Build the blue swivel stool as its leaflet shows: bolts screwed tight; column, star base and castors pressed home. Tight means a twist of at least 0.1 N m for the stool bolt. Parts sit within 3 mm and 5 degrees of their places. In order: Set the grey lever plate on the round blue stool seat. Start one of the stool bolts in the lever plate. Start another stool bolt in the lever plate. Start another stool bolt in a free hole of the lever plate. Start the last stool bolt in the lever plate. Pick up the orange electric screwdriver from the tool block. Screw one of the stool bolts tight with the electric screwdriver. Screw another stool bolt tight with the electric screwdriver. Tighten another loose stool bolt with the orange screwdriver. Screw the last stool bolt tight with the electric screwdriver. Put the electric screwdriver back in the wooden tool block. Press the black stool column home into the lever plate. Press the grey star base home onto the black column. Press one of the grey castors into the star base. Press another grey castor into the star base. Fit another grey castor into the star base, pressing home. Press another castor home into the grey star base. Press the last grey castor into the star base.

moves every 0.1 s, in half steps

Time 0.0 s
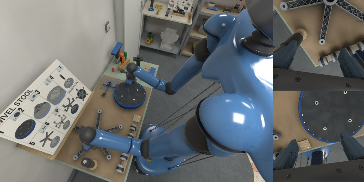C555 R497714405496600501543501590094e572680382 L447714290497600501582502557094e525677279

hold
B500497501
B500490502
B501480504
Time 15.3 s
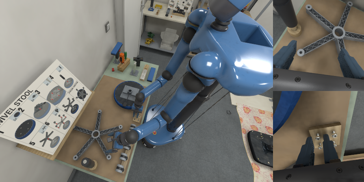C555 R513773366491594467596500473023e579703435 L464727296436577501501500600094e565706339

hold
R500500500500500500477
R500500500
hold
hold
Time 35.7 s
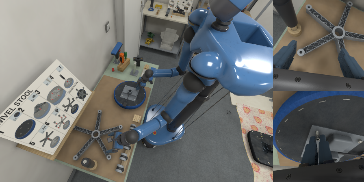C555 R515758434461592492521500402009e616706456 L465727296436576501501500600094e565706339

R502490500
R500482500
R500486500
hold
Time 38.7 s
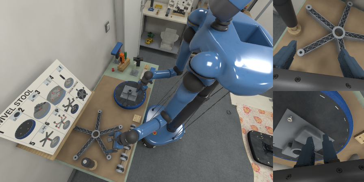C555 R517752414472595483563504422021e606707455 L464727296436576500501500600094e565706339

R505514370504432492500
R505518370502432494500
R505520370500432496500
R505522370498434496500
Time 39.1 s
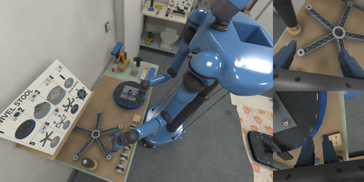C555 R518756385487596475593503463021e591707446 L464727296436577500501500600094e565706339

R505522370496434496500
R504526380492434496500
R505532396490434499500
R504536426490448499500
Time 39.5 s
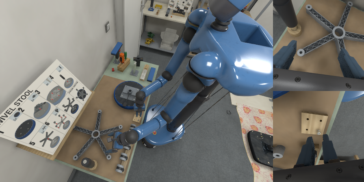C555 R519762360504595469599500512021e577702431 L464727296436577500501500600094e565706339

R504536464494470498500
R501528490498488500500
R502514500
R500502500
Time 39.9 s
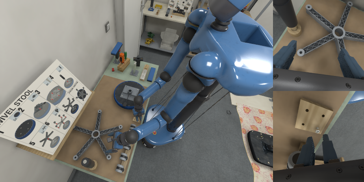C555 R520768355509594468597500526021e573699427 L464727296436577500501500600094e565706339

hold
hold
R500512500498500500500
R500524500
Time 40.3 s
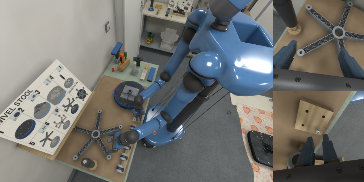C555 R520769355509594467597500526021e573699427 L464727296436577501501500600094e565706339

R500526500
R500520500
R500512502
hold
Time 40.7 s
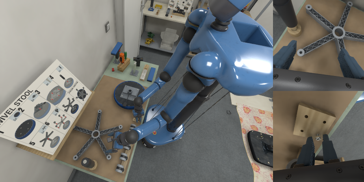C555 R520773355509594467597500526021e572699427 L464727296436576501501500600094e565706339

hold
R500500500500500500479
hold
hold
hold
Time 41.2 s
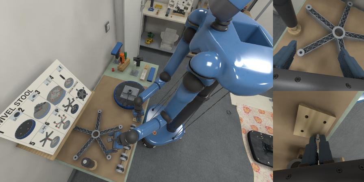C555 R520773355509594467597500526009e572699427 L464727296436576501501500600094e565706339

hold
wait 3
R500476502500504500500
R497454510502510500500
R484444539506528500500
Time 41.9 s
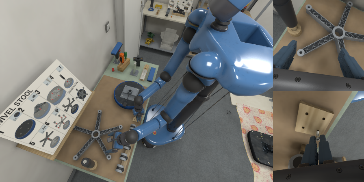C555 R519768356507594467598500522009e574700428 L464727296436577501501500600094e565706339

R472442572510548497500
R463446596510558497500
R457452610510560497500
R456458614508560498500
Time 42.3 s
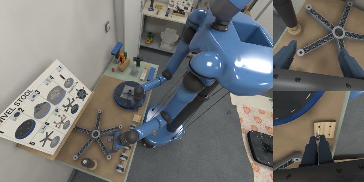C555 R512756375496596472598499482009e579703437 L464727296436576501501500600094e565706339

R456460616508560500500
R456464618506560502500
R456464618504560502500
R454468620502560502500
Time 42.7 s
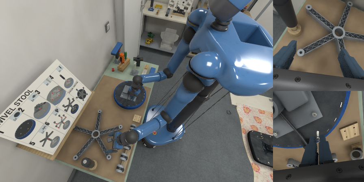C555 R502748400485597480581500441009e582705445 L464727296436576501501500600094e565706339

R454474622502560504500
R454484622500562504500
R454498622498564506500
R458520616496564508500
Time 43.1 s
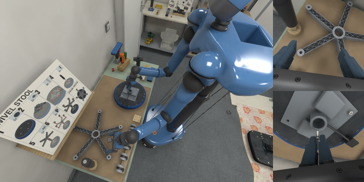C555 R492744427475596488546501411009e583706449 L464727296436576501501500600094e565706339

R463538604497562510500
R474542575496550508500
R484540543496534506500
R493534518498518504500
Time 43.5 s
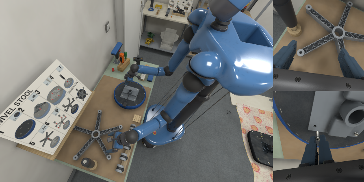C555 R486753443467594496511499401009e585706452 L464727296436576500501500600094e565706339

R498526506
R500514500
hold
hold
